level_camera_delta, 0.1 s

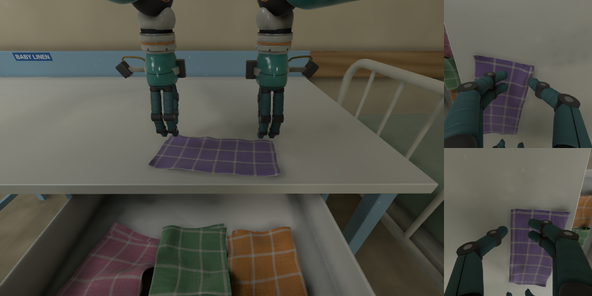R 92 206 388, 2 100 -1, 0 -1 -100, 34, tips 0 -26 145, 12 25 146, -12 25 147. L -111 207 397, 0 100 -1, 0 1 100, 34, tips 0 26 145, 12 -25 147, -12 -25 146. Base. Head 0 34. Camera 1058, 0 56 83, 100 0 0

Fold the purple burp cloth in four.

R495498498500487500530t500482500i500518500m500518500 L493494490505500500501t500500500i500499500m500500500 B500500500
